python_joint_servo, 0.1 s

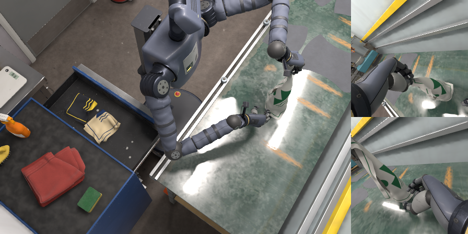R joints 35 29 -55 106 39 -38 75, 515 58 127, -8 83 -55, 100 9 0, 31, tips 15 25 124, 21 69 125, 4 71 125, -13 71 122, -28 74 110. L joints 113 37 -98 109 69 -104 106, 548 191 334, 7 5 -100, -76 -65 -9, 0, tips 15 -45 122, 21 -58 125, 4 -54 123, -12 -52 122, -27 -54 109. Torso joints 709. Base. Camera 487 -709 1581, -21 32 -92, 86 52 -2
right.servo_j([0.615, 0.513, -0.967, 1.857, 0.689, -0.661, 1.314])
right.gripper.move(0.031)
right.move_thumb(0.015, 0.025, 0.124)
right.move_index(0.021, 0.069, 0.125)
right.move_middle(0.004, 0.071, 0.125)
right.move_ring(-0.013, 0.071, 0.122)
right.move_little(-0.028, 0.074, 0.110)
left.servo_j([1.966, 0.653, -1.707, 1.906, 1.198, -1.811, 1.852])
left.gripper.move(0.000)
left.move_thumb(0.015, -0.045, 0.122)
left.move_index(0.021, -0.058, 0.125)
left.move_middle(0.004, -0.054, 0.123)
left.move_ring(-0.012, -0.052, 0.122)
left.move_little(-0.027, -0.054, 0.109)
torso.move(0.709)
base.move(0.000, 0.000, 0.000)

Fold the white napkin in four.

right.servo_j([0.550, 0.432, -0.950, 1.874, 0.524, -0.725, 1.387])
right.gripper.move(0.027)
right.move_thumb(0.015, 0.030, 0.123)
right.move_index(0.021, 0.066, 0.124)
right.move_middle(0.004, 0.069, 0.124)
right.move_ring(-0.013, 0.070, 0.122)
right.move_little(-0.027, 0.072, 0.110)
left.move_thumb(0.017, -0.062, 0.114)
left.move_index(0.020, -0.044, 0.120)
left.move_middle(0.004, -0.051, 0.122)
